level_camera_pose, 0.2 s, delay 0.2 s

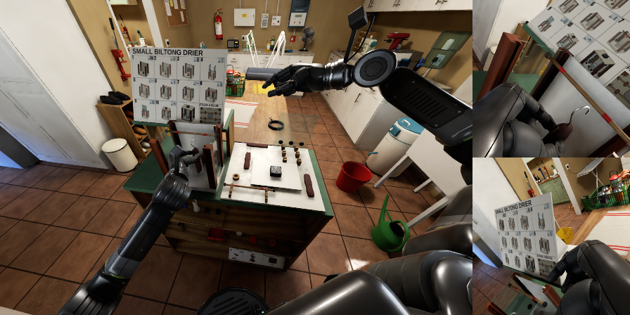R 92 154 451, -89 43 -12, -15 -4 99, 23, tips 15 20 124, 15 74 125, 6 43 74, -10 40 66, -21 39 60. L -156 388 443, 46 38 80, 86 1 -50, 3, tips 15 -33 124, 16 -57 126, 6 -45 62, -10 -43 56, -22 -42 51. Base. Head -20 42. Camera 577, 0 67 74, 100 0 0
R523538363411543488485496599023t500500500i500500500m500500500r500500500l500500500 L461597361546538580586501450003t500500500i500500500m500500500r500500500l500500500 B500500500 E500500

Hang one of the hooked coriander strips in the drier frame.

Rr500500499 L463597368547537580586500450000t502488497i502513496 E501500
